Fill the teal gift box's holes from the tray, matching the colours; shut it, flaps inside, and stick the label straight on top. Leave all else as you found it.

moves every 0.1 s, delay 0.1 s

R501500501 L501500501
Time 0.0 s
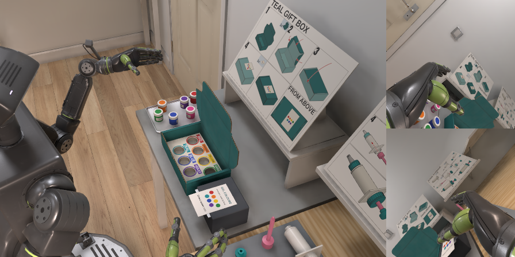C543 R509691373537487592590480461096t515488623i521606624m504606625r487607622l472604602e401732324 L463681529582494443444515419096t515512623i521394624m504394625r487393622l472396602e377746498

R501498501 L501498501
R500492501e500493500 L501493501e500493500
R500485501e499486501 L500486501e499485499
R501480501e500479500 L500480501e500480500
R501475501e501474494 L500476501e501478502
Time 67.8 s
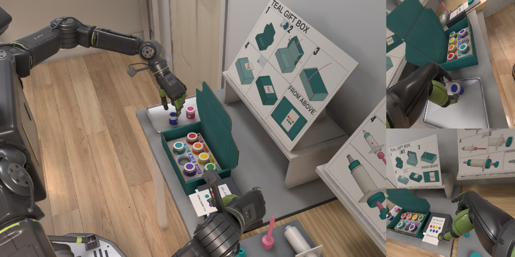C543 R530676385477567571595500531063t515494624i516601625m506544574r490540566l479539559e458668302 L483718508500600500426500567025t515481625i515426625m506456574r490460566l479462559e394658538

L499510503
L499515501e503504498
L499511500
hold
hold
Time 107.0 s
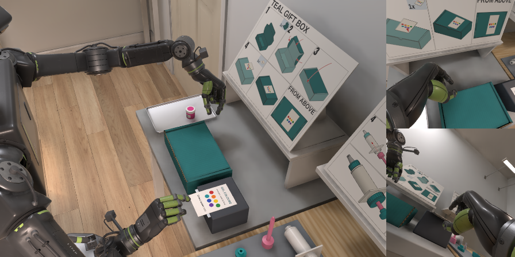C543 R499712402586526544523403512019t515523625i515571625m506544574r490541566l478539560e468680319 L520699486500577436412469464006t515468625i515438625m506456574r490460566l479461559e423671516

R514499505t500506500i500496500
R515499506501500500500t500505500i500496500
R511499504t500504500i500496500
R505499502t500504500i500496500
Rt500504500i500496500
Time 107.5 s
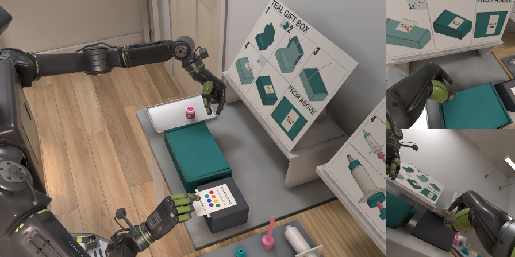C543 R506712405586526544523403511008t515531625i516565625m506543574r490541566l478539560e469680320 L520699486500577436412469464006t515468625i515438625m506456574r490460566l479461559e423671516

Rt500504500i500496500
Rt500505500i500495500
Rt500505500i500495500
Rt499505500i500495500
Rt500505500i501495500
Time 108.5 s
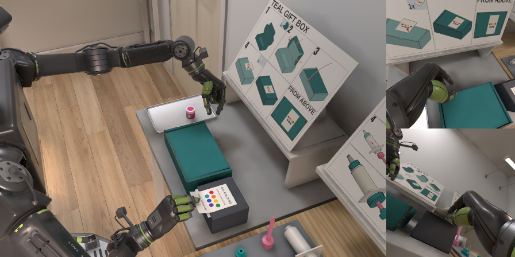C543 R506709405586526544523403511000t515542625i517554626m506544574r490541566l479539559e469679319 L520699486500577436412469464006t515468625i515438625m506456574r490460566l479461559e423671516

R504471502t506541474i509461473m500500497r500500497e504484493
R504466507m500500497r500500497l501500497e506484497
R503463518m500500497
R500469532500501500500m500500497r500500497l500500498
R496484545t507538476i509461473m500500497r500500497l500500498
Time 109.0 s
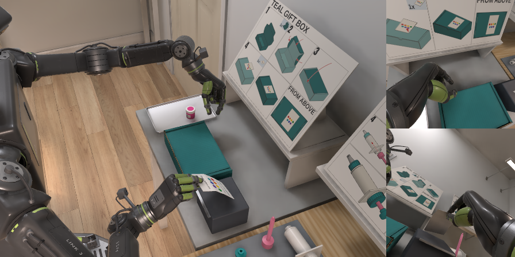C543 R508694411586526544523403511000t514545623i517553625m506544569r490540562l480539555e471673318 L520699486500577436412469464006t515468625i515438625m506456574r490460566l479461559e423671516

R492497553e519520548
R490503555m500500497r499500497l500501498e516521554
R490503555e510521554
R490503554m500500497r500501498l500501498e505519554
R491503549e502515549
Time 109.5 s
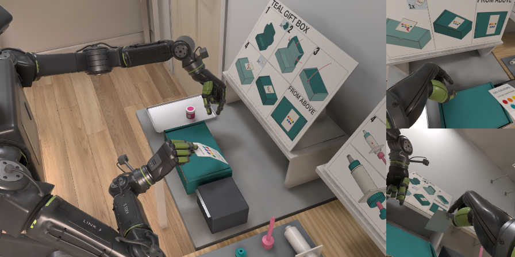C543 R503693443587526543523403511000t514545623i517553625m506544565r490541558l479540552e479685350 L520699486500577436412469464006t515468625i515438625m506456574r490460566l479461559e423671516

R492503539e499511539
R494501525m500501499r499501499l500501499e498507526
R497499511
hold
Rr500502499l500501500
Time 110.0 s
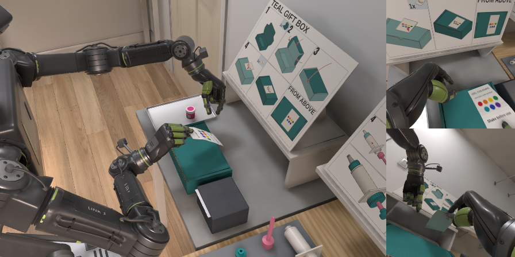C543 R501694455587526543524403511000t514545623i517553625m506545563r490542556l478541551e478688362 L519699486500577436412469464006t515468625i515438625m506456574r490460566l479461559e423672516

hold
hold
hold
R500499498
hold
hold
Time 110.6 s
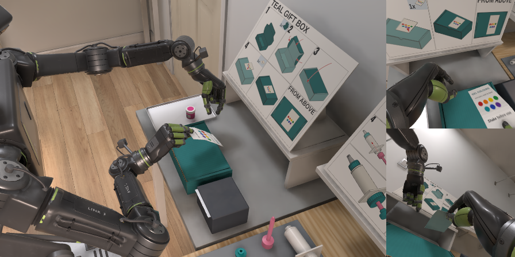C543 R501694455586526543524403511000t514545623i517553625m506545563r490543556l478542551e478688361 L520699486500577436412469464006t515468625i515438625m506456574r490460566l479461559e423671516

hold
R498502499502502502500
R498506499505503504500
R497509499508504505500
R497510499509504506500
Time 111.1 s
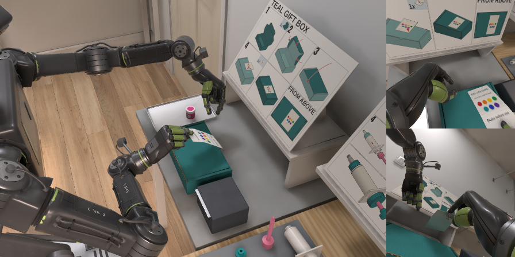C543 R501697454587528541529404503000t514545623i517553625m506545563r490543556l478542551e476691363 L520699486500577436412469464006t515468625i515438625m506456574r490460566l479461559e423671516

R498509499508503505500
R498506499506503503500
R499502499503502502500
hold
R499499499
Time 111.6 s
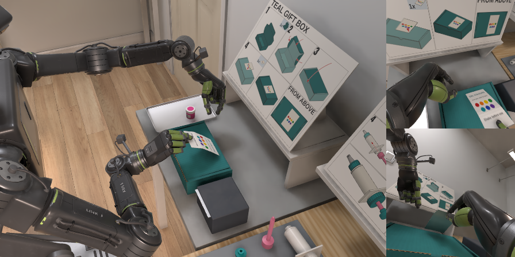C543 R500700454587529541535406494000t514545623i517553625m506545563r490543556l478542551e473695365 L520699486500577436412469464006t515468625i515438625m506456574r490460566l479461559e423671516

hold
R499501499
R497507499
R495513498e497503501 L498500497501499499500
R494516497501499501500e497504501 L495504487503497496500
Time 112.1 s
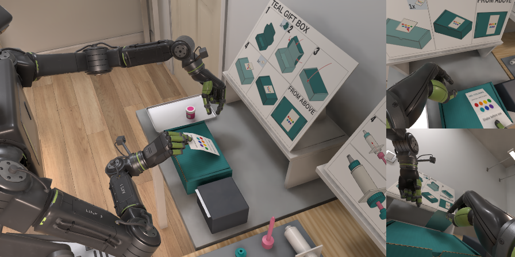C543 R499704454587530541535406494000t514545623i517553625m506545563r490543556l478542551e472696365 L519699486500577436412470463006t515468625i515438625m506456574r490460566l479461559e422672517

R495515497500499502500t508538476 L492508474504495491500
R496511497498500506500 L488512463506494487500
R497505498496500511500 L486513457507493485500
R498503499496500512500 L487515458507493486500
R499502499497500510500 L490515464506494487500
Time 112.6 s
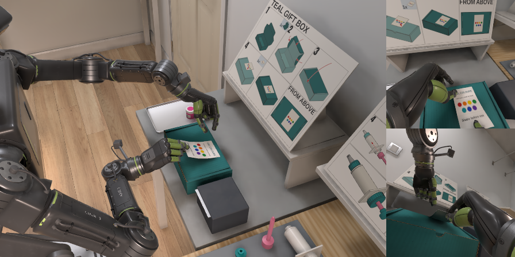C543 R497710453581543540547412498000t515545624i517553625m506545563r490543556l478542551e471698364 L515706467525581447413495451006t515468625i515438626m506456574r490460566l479461559e415684516

R499501499498500505500 L494515477503496491500
L496515489
R500499500 L498516497e497505498
L499515499
L499509500
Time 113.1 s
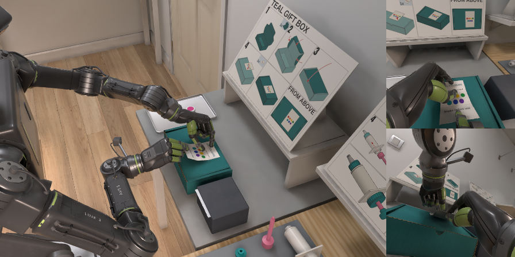C543 R497711453579547539551414500000t515545624i517553625m506545563r490543556l478542551e471698363 L514714461533580451415503448006t515468625i515438626m506456574r490460566l479461559e412690513

R499498500500500500500
L499502500501500500500t498503500
Lt497504501
hold
R499499500500500501500t506530484i506469482 Lt496504501
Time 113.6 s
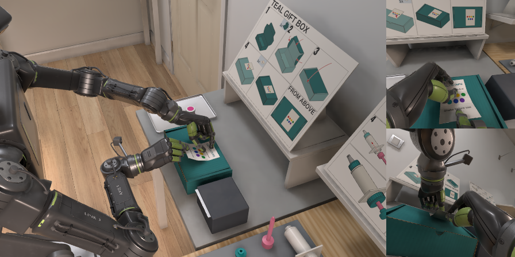C543 R497710453579547539551414500000t514545624i517553625m506545563r490543556l478542551e471697363 L514715461534580451415504448004t517467624i515438626m506456574r490460566l479461559e412691513

R500498500499500504500t502511496i502489496 L499503499t495504501
R501498500497500507500t500499500i500501500 L499505499t495505501
R503498500496500511500t500497500i499503500e505494499
R504498500495500514500t500495500i499505500 Lt495506501
R504498500494500514500t500488500i498510500m500498503r500498504l501498503 Lt494506501
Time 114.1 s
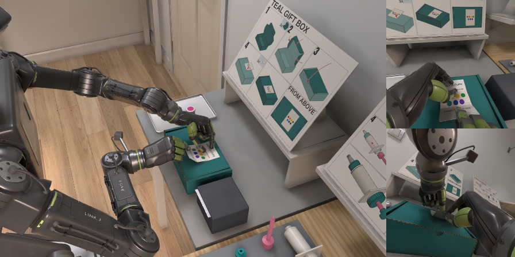C543 R498711453570562535565424505000t514541624i516556625m506545563r490543556l478542551e473696363 L514715461534580451415504448005t517467624i515438625m506456574r490460566l479461559e412691513

R503499500494500515500t501487499i499507500m500497505r500499503l500499503
R501500500495500515500t501489499m500500506r500498506l500499504e505494502 Lt494506500
R500502500495500515500t501492500m500500504r500499503l500499502 Lt494507500
R498501500495500514500l501498504 Lt493507500
R496500499495500513500t502498501m500500502r500500502 L498504500
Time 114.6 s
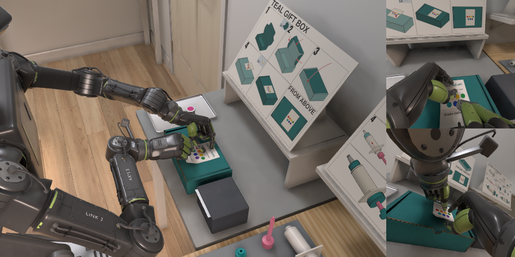C543 R499712453552580528581443511011t514527623i515563625m506543569r490541561l478540555e475693363 L514715461534580451415504448006t516468624i515438625m506456574r490460566l479461559e412691512

R495500499495500513500t502500501m500500502l501499503
R496501499495500513500m500500502r500500502e504495504 Lt494504501
R495500498496500512500t501501500m500500502r500500502l500500502e504494504 Lt494503501
R495498498496500510500m500500502r500500502
R497498499498500506500t499501500m500500502 Lt494502501
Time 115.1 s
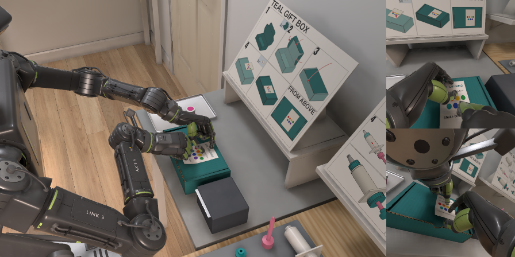C543 R496713452530593520593466516009t516529624i515563625m507543572r490541565l479539559e476691366 L514715461534580450415504448008t515471625i515438625m506456574r490460566l479461559e412691513

R499499499t499502500m500501502r500499501
Lt494502500
hold
Rt500501500 Lt494502500
hold
R501500500 Lt494501500
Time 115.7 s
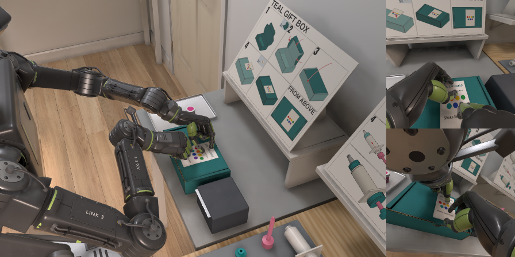C543 R495713452529594519593468516007t515531624i515563625m507544574r490540566l478539560e476691366 L514715461534580450415504448008t515470625i515438625m506456574r490460566l479461559e412691513

hold
hold
hold
R497489491 Lt494500500
R495480481500500499500 L498505500
R499478470502500494500 L491505497502500499500t493500499
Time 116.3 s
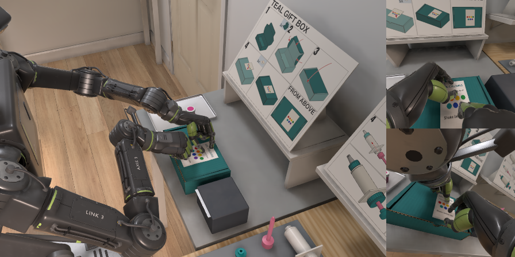C543 R495712451529594519593468516007t515531624i515563625m507544574r490540566l478539560e477691365 L514715461534580450415504448008t515470625i515438625m506456574r490460566l479461559e412691513

R503480461504500489500 L483504494502500497500
R506482456505500486500e498490450 L478503493502500497500
R508483456505500485500e495487447 L476503492t493507501
R509484456505500485500e489486445 L476504491t495508501
R509486457505500486500e484485447 L478504492t496509502
